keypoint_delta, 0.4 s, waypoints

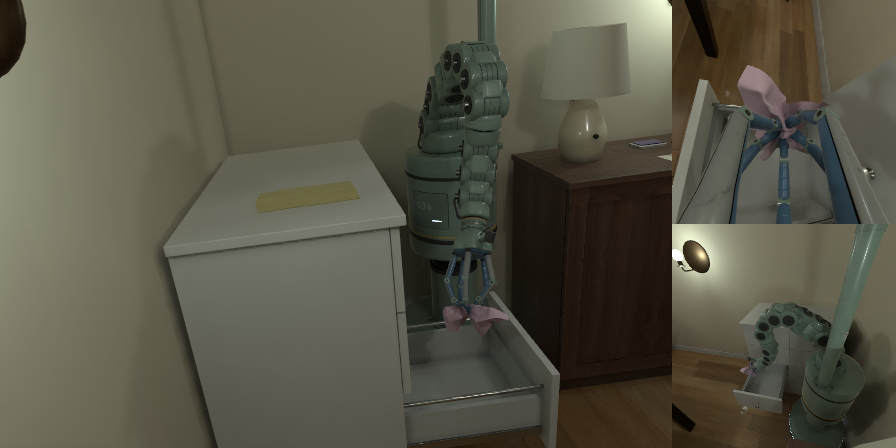R 242 612 968, -23 76 -61, -75 26 60, 4, tips 0 -7 189, 9 -3 189, 5 6 189, -6 8 189, -9 -3 189. Camera 910, -4 35 94, 99 12 0

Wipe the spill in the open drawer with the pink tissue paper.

R494428485509491487494500500t500516492i476508488m486480488r515479488l524508488
